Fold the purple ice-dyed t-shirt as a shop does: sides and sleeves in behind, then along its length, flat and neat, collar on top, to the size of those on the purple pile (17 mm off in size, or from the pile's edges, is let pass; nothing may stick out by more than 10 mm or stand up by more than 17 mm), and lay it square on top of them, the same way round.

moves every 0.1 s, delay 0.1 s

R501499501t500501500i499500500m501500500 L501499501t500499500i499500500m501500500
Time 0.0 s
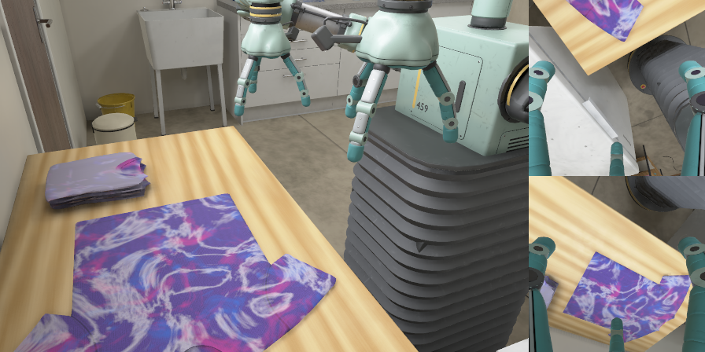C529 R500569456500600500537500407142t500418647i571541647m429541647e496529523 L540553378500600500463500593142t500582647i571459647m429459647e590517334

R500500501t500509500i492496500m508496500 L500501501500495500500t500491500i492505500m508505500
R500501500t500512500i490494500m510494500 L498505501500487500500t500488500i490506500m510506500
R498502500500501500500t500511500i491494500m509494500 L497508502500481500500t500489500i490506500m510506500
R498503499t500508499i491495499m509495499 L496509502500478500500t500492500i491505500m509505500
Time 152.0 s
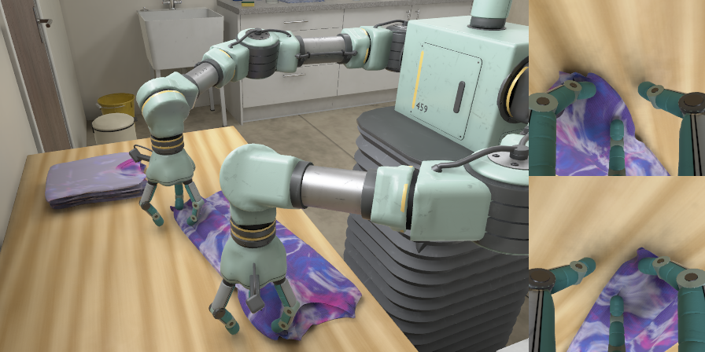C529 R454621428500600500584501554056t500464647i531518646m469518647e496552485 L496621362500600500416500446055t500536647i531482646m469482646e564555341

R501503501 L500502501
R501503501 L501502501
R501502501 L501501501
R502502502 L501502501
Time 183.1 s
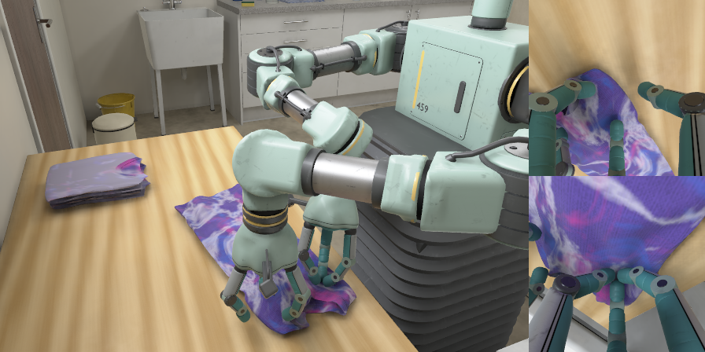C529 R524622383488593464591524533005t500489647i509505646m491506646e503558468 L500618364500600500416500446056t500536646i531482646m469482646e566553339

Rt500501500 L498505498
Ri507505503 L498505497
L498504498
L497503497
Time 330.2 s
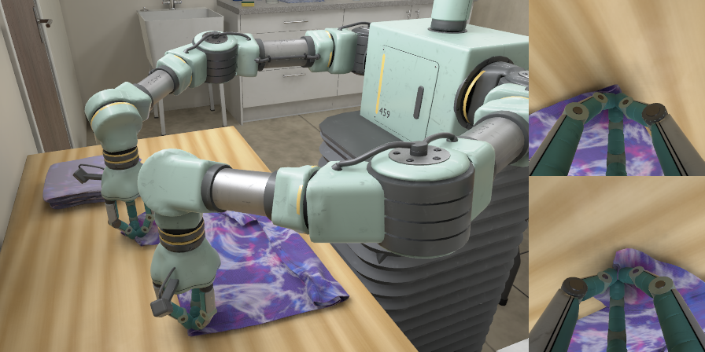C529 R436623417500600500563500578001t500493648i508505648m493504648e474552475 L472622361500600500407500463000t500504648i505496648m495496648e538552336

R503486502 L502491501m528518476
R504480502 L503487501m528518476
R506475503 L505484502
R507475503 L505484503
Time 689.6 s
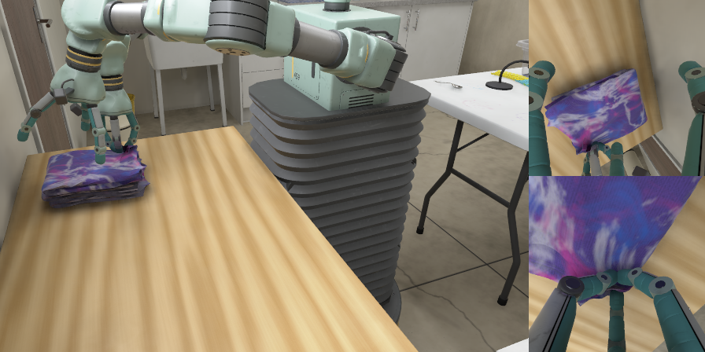C529 R407611488498600491470508595008t500493646i506504646m482510645e430540560 L403583439466594493420468449142t500582646i571459647m429459646e490525419

Rm510494496
Rm510494496
Rm510495496
Rm510495496
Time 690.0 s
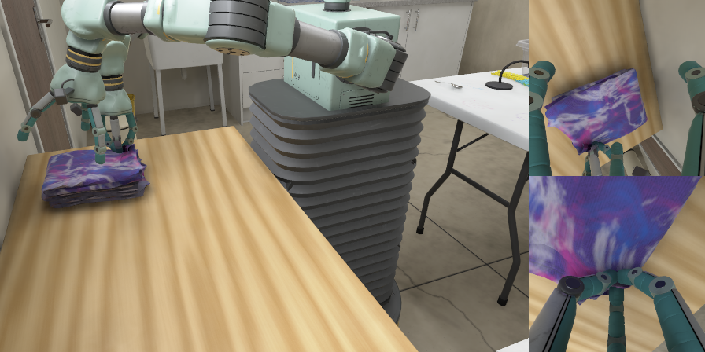C529 R407611488498600491470508595002t500493646i507504646m489506644e430540560 L403583439466594493420468449142t500582646i571459647m429459646e490525419

Rm511494495
hold
Rm511494494
R501498500m512494494
R501496500
R501495500
R501494500
R501494500m512494493
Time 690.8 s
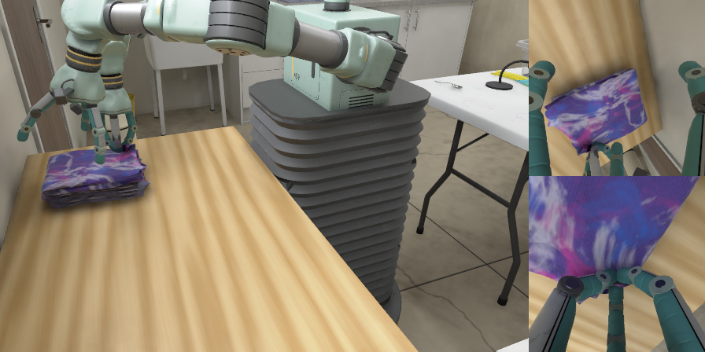C529 R407611488499600491470508595002t500492646i508503646m490505644e430539560 L403583439466594493420468449142t500582646i571459647m429459646e490525419

R501494500
R501494500
R502494501
R502495501
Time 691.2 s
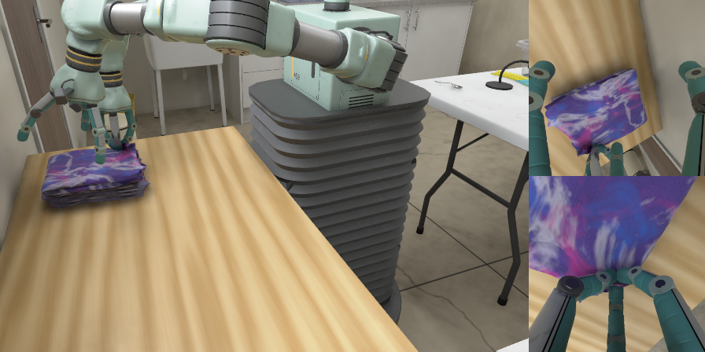C529 R407609488498600491470508595002t500492646i508503646m490505644e431538560 L403583439466594493420468449142t500582646i571459647m429459646e490525419

hold
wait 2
R502498501
R503498502
R504498503
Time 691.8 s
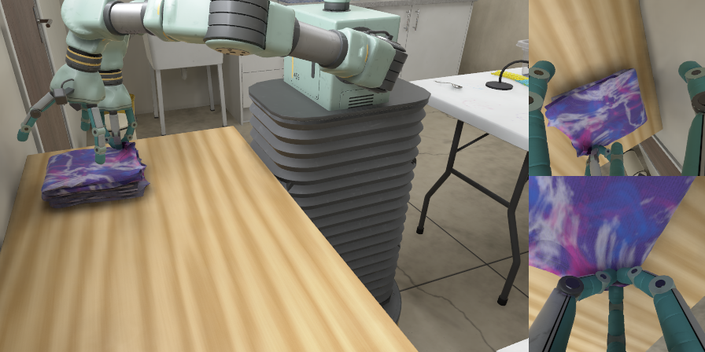C529 R407608488498600491470508595002t500492646i508503646m490505644e431538560 L403583439466594493420468449142t500582646i571459647m429459646e490525419

R504499504
R504499504
R504500503
R503501502
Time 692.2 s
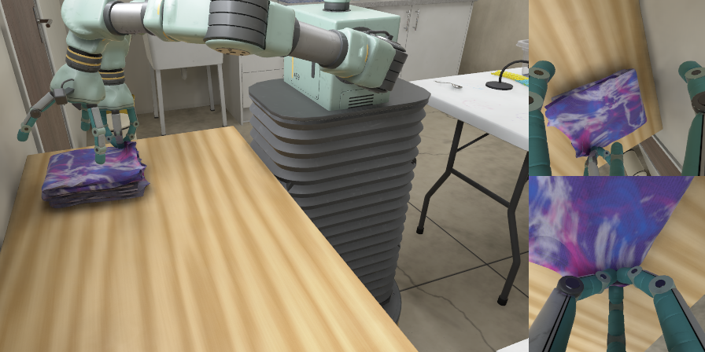C529 R408608489498600491470508595002t500492646i508503646m490505644e431537561 L403583439466594493420468449142t500582646i571459647m429459646e490525419

R503503501
R502504501
R502504501
R501504501
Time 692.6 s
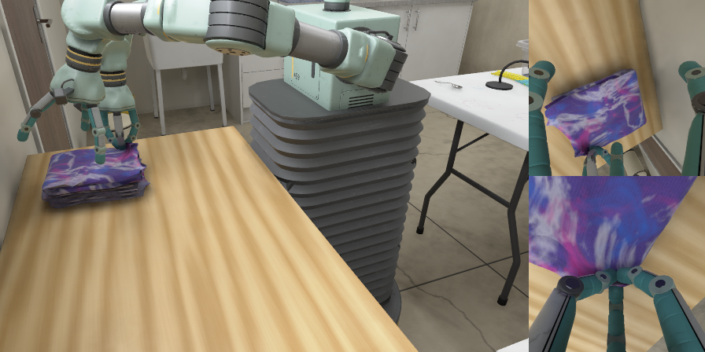C529 R409610490498600491470508595002t500492646i508503646m490505644e430538562 L403583439466594493420468449142t500582646i571459647m429459646e490525419

R501503501
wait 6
Rt500500501i499501500m503499500
Rm493505500
hold
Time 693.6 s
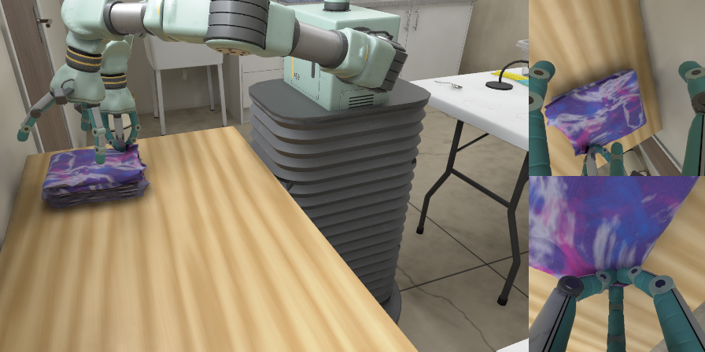C529 R409611490498600491470508595003t500492647i508503646m490505645e430539562 L403583439466594493420468449142t500582646i571459647m429459646e490525419

Rt500500499m493505500
Rm491506501
Rm490506502
Rm490506502
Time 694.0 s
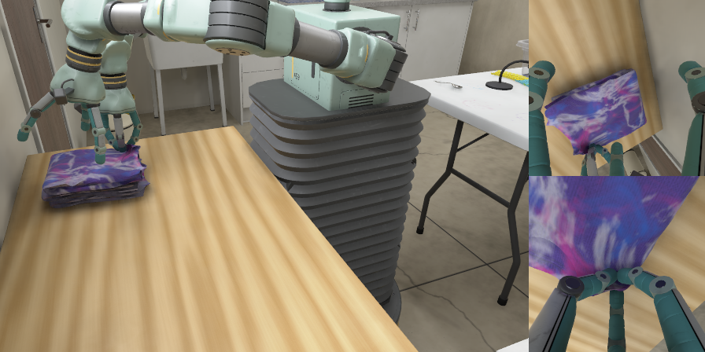C529 R409611490498600491470508595009t500492647i508504647m482510645e430539562 L403583439466594493420468449142t500582646i571459647m429459646e490525419

Rm490506501
Rm492505500
hold
hold
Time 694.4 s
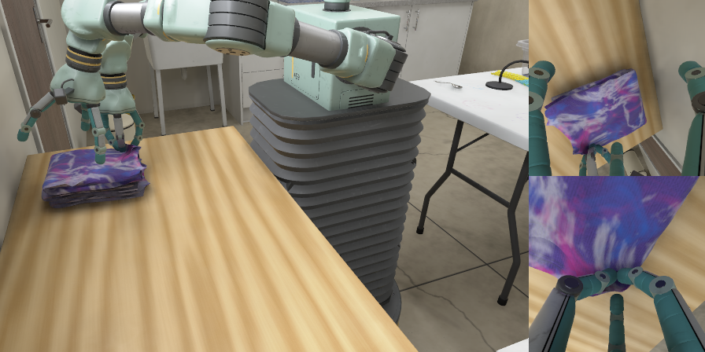C529 R409611490498600491470508595018t500492646i508504647m470517646e430539562 L403583439466594493420468449142t500582646i571459647m429459646e490525419

hold
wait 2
R502496500
R502493500
R502490500
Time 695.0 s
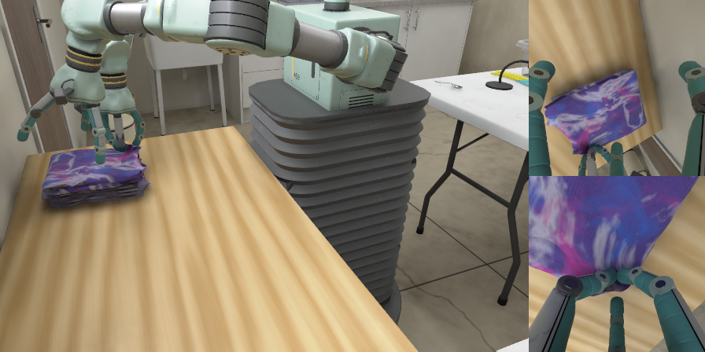C529 R409611490498600491470508595021t500492646i508504647m468519646e430539562 L403583439466594493420468449142t500582646i571459647m429459646e490525419

R501488500
R501487500
R501487501
R501490501
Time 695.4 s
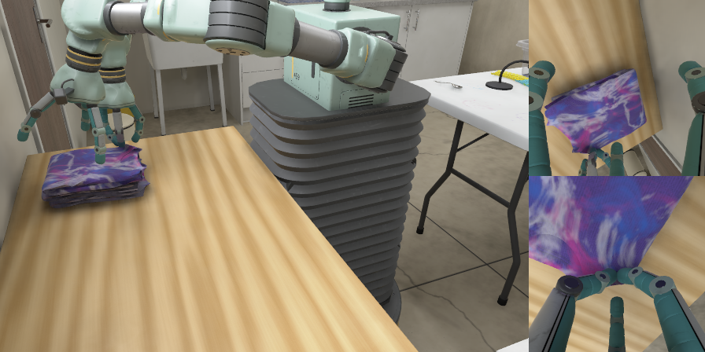C529 R409607489498600491470508595021t500492646i508504647m468519646e431537562 L403583439466594493420468449142t500582646i571459647m429459646e490525419

hold
hold
hold
R500494501499505501500t500486500i512507500m513492500
R500489502498509501500t500482500i519511500m506496500
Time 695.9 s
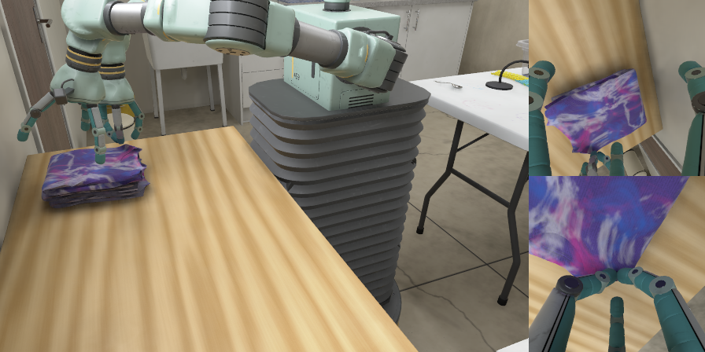C529 R409605490498600491470508595021t500492646i508504647m468519646e431535562 L403583439466594493420468449142t500582646i571459647m429459646e490525419

R499484503497513502500t500473500i525514500m497502500
R498483504497514502500t500472500i526515500m484509500
R497483504497516502500t500471500i525515500m478513500
R496482504497516502500t500472500i525515500m476514500
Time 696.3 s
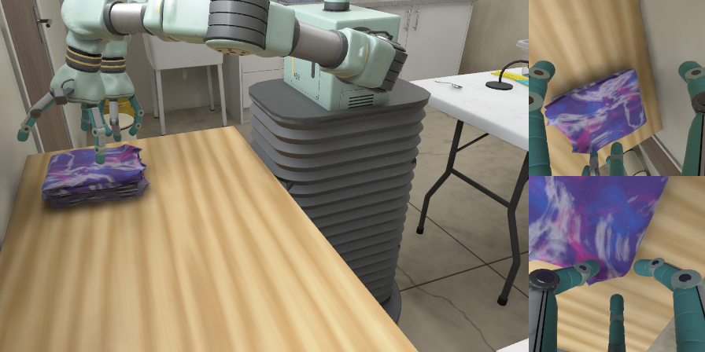C529 R408601490495599488482511598056t500464647i531517647m468518647e431533564 L403583439466594493420468449142t500582646i571459647m429459646e490525419

R496482504497516502500t500474500i525514500m476514500
R495482505497516502500t500473500i525514500m476514500
R495483505497516502500t500483500i518510499m482510499
R495483505497516502500t500491500
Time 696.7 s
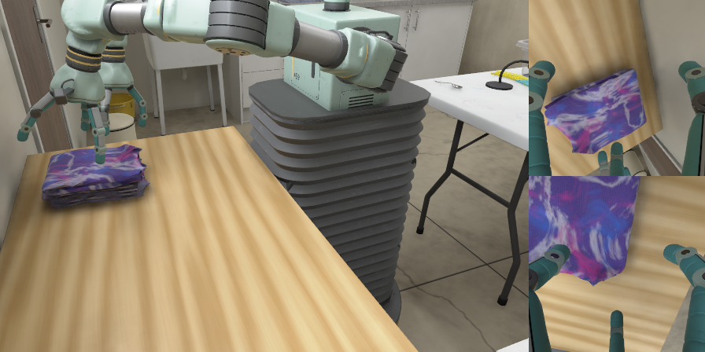C529 R406595491490599486501514599125t500429647i561535648m439535647e432531567 L403583439466594493420468449142t500582646i571459647m429459646e490525419

R495484505497517502500t500494499
R494484505496517502500t500497499
R493484505496517502500
R493484505497516502500
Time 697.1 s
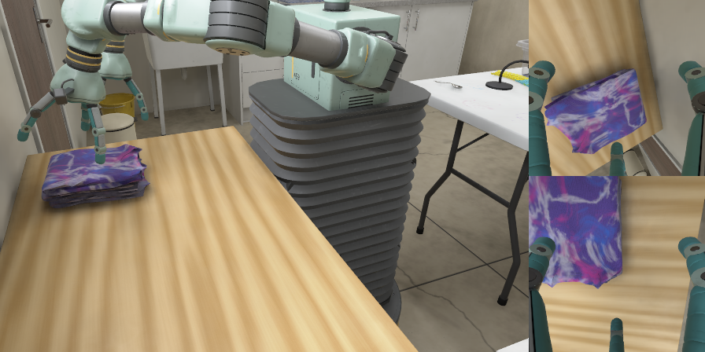C529 R403590493485598485521518596142t500418647i571541647m429541646e432528570 L403583439466594493420468449142t500582646i571459647m429459646e490525419

R494486505497515502500
R495487504497514502500
R495488504497514502500
R495488504498513501500
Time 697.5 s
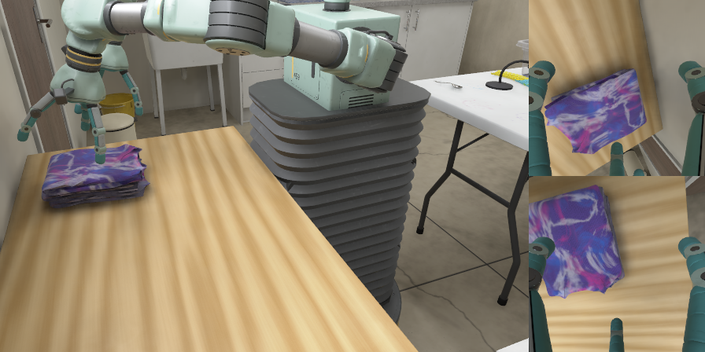C529 R400585495480597484538523590142t500418646i571541647m429541646e433526572 L403583439466594493420468449142t500582646i571459647m429459646e490525419

R495489504498512501500
R496490503498510501500
R498493502
R500496502499503501500
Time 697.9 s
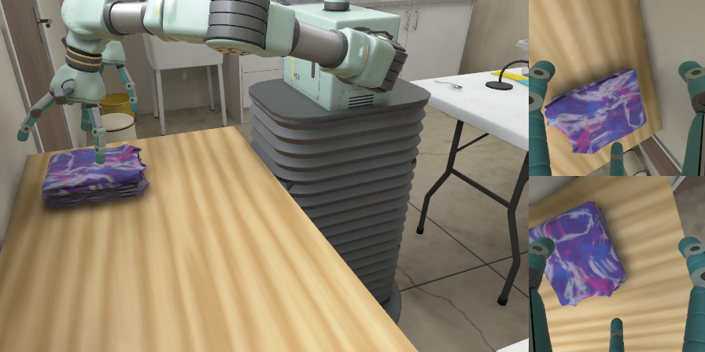C529 R398582496476596484551526582142t500418646i571541647m429541646e434524573 L403583439466594493420468449142t500582646i571459647m429459646e490525419

R501498501
hold
hold
R497504498
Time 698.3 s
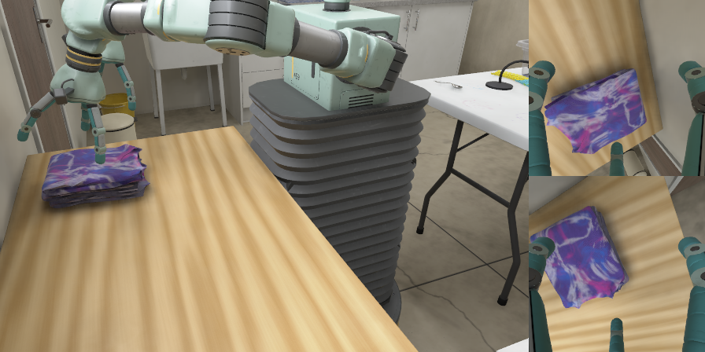C529 R398581496475596484553527580142t500418646i571541647m429541646e434524573 L403583439466594493420468449142t500582646i571459647m429459646e490525419

R493510495
R490515493
R489516492
R490515493
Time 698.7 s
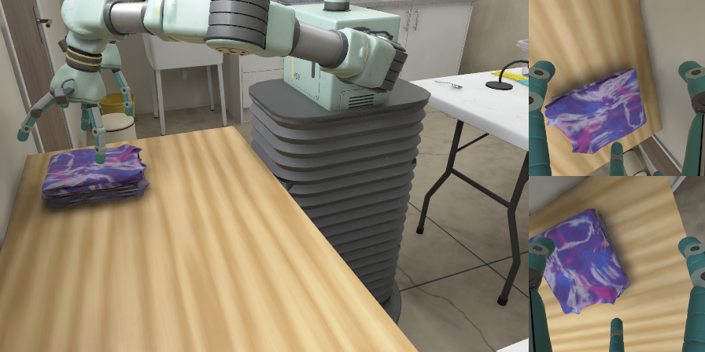C529 R395585494475596484553527581142t500418646i571541647m429541646e433526571 L403583439466594493420468449142t500582646i571459647m429459646e490525419

R491516494
R492516495
R493517495
R494517496
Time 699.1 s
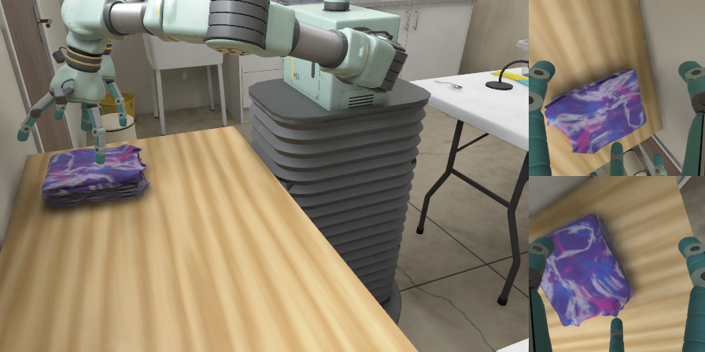C529 R392591492475596484553527581142t500418646i571541647m429541646e432530568 L403583439466594493420468449142t500582646i571459647m429459646e490525419

R495517496
R497518497
R498519498
R499520498
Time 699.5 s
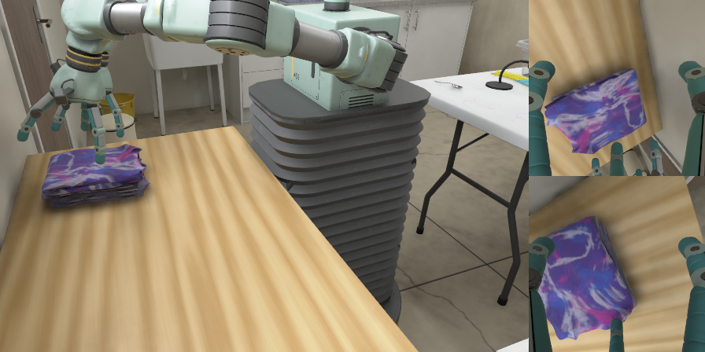C529 R389597490475596484553527581142t500418646i571541647m429541646e431534565 L403583439466594493420468449142t500582646i571459647m429459646e490525419

R499519499
R501516500
R503512502
R504507503
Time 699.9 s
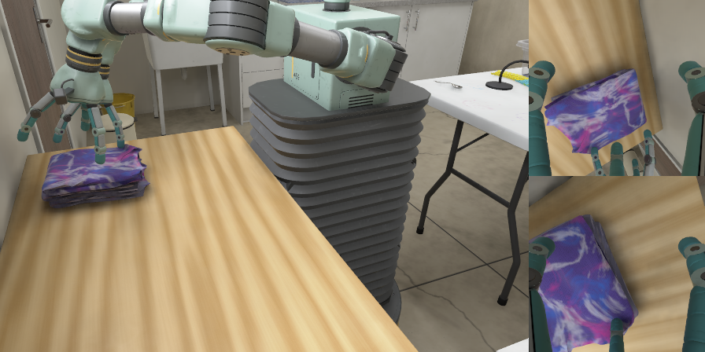C529 R389604490475596484553527581142t500418646i571541647m429541646e430539565 L403583439466594493420468449142t500582646i571459647m429459646e490525419

R505503505
R505501506
R505500506
R505500506
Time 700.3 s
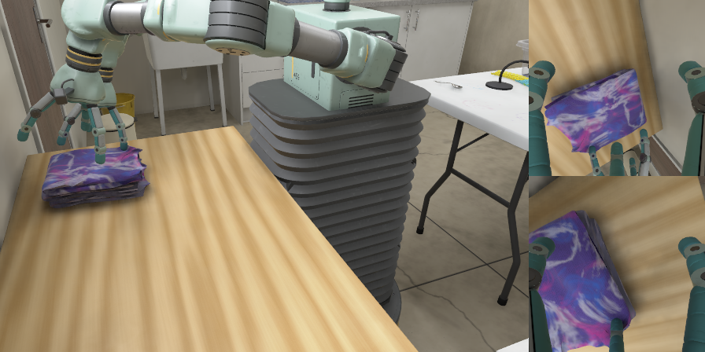C529 R390606491475596484553527581142t500418646i571541647m429541646e430540566 L403583439466594493420468449142t500582646i571459647m429459646e490525419

R505500505
R505500505
R506500505
R505500505
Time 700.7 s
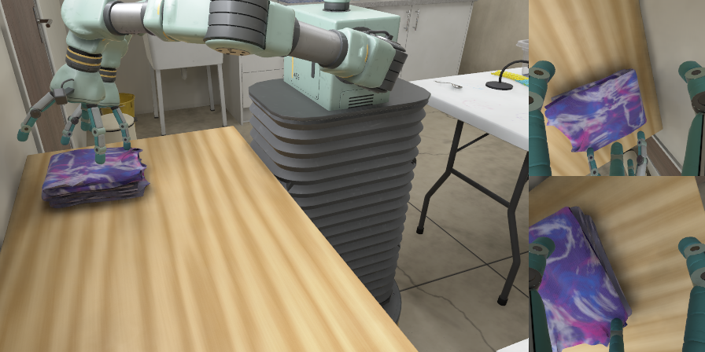C529 R392606493475596484553527581142t500418646i571541647m429541646e430540568 L403583439466594493420468449142t500582646i571459647m429459646e490525419

R505500505
R503500503
hold
hold
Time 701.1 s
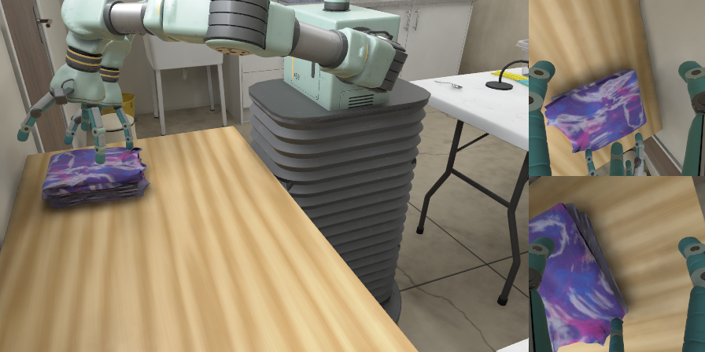C529 R393607495475596484553527581142t500418646i571541647m429540646e430540570 L403583439466594493420468449142t500582646i571459647m429459646e490525419

Rm500501500
R502499500
R502500500
R502501500
R501501500
R501502501
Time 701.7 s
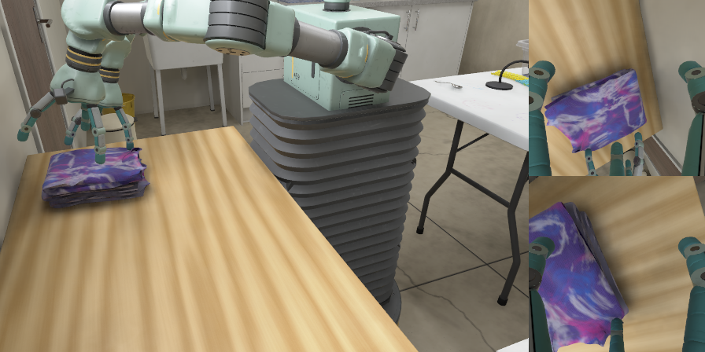C529 R393607494475596484553527581142t500418646i571541647m429541646e430540570 L403583439466594493420468449142t500582646i571459647m429459646e490525419

hold
hold
Rm500501501
hold
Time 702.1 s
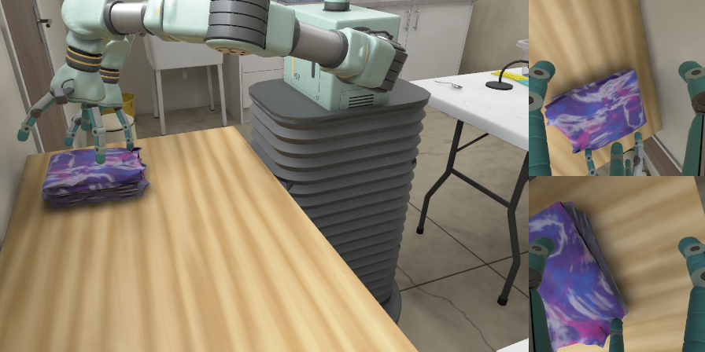C529 R393608495476596484553527581142t500418646i571541647m429541646e429540570 L403583439466594493420468449142t500582646i571459647m429459646e490525419

hold
hold
R501495500m500502499
R501489500
R501483500
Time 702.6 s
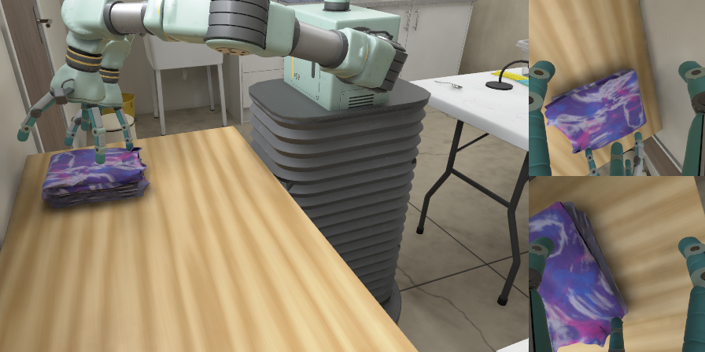C529 R393607495476596484553527580142t500418646i571541647m429540648e429540570 L403583439466594493420468449142t500582646i571459647m429459646e490525419

R501479500m500501499
R502476501m500499500
R503474501
R504474502
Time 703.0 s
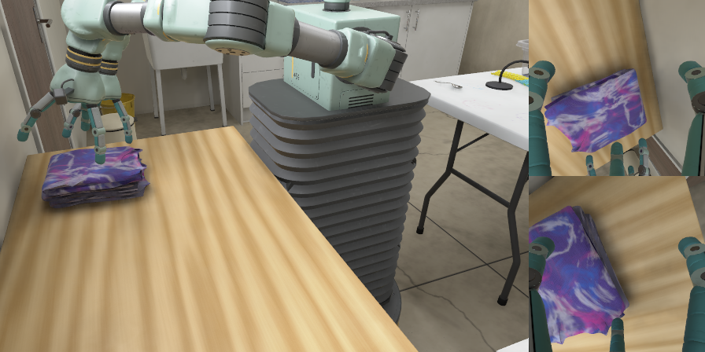C529 R393601494475596484553527581142t500418646i571541647m430542647e430537570 L403583439466594493420468449142t500582646i571459647m429459646e490525419

R506474503
R507474503
R509474504
R509475504
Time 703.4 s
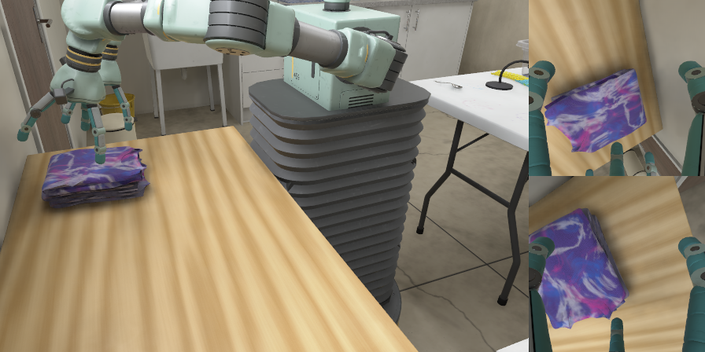C529 R394593495475596484553527581142t500418646i571541647m429541647e431531572 L403583439466594493420468449142t500582646i571459647m429459646e490525419

R510476505
R510477505
R510479505
R510481504
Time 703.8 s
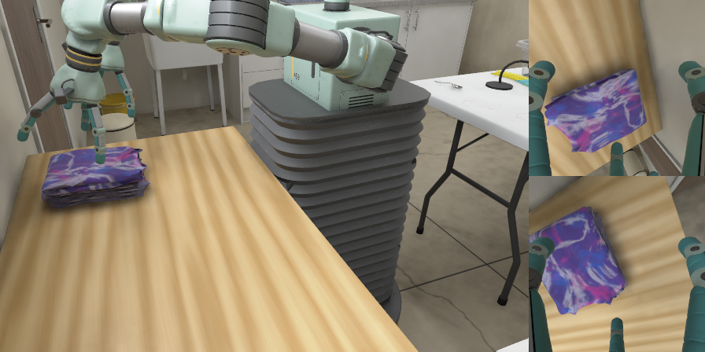C529 R397584497475596484553527581142t500418646i571541647m429541647e433526574 L403583439466594493420468449142t500582646i571459647m429459646e490525419

R508483504
R506489503
hold
hold
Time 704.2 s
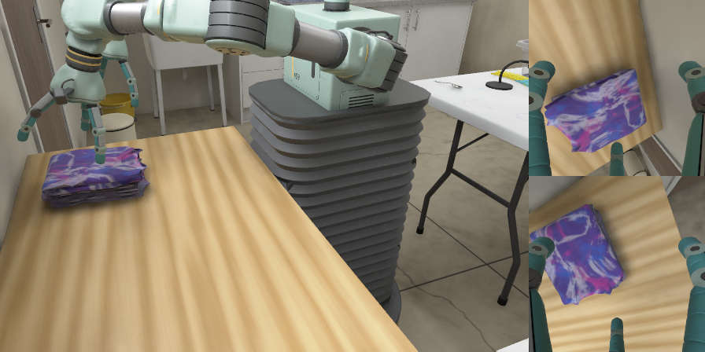C529 R400579498475595484553527581142t500418646i571541647m429541647e434522575 L403583439466594493420468449142t500582646i571459647m429459646e490525419

R501499500
hold
hold
hold
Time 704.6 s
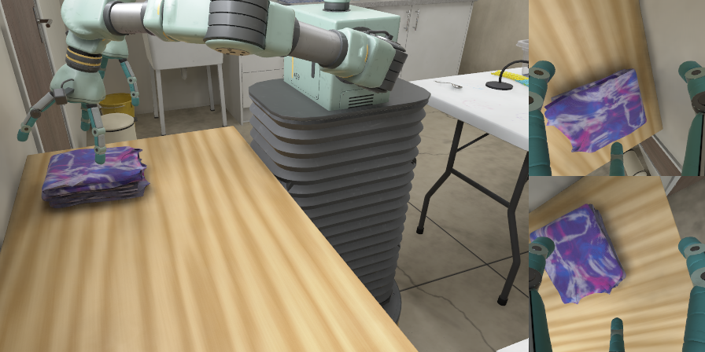C529 R400579498475596484553527581142t500418646i571541647m429541647e434522575 L403583439466594493420468449142t500582646i571459647m429459646e490525419

hold
hold
hold
hold
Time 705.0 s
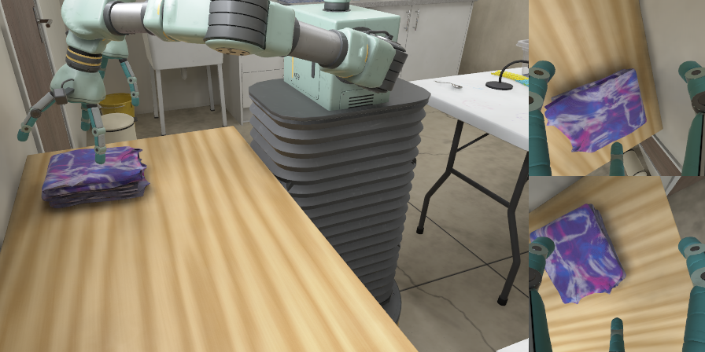C529 R400579498475596484553527581142t500418646i571541647m429541647e434522575 L403583439466594493420468449142t500582646i571459647m429459646e490525419

done
